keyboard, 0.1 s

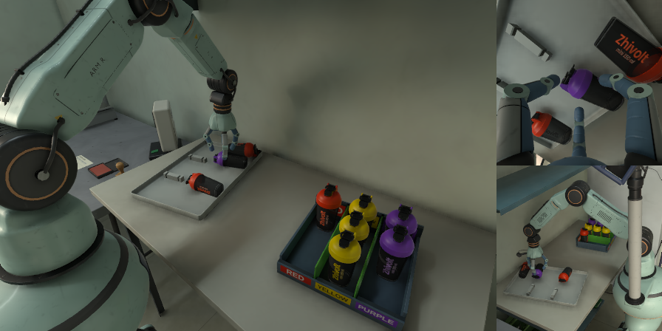R -117 446 870, -10 99 3, 95 10 -30, 69, tips 0 -42 146, 37 21 146, -37 21 146. Base. Camera 516, -3 51 86, 100 5 0

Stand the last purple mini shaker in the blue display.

> a1 f8 x8 thumb 0 2 0 index -1 -1 0 middle 1 -1 0
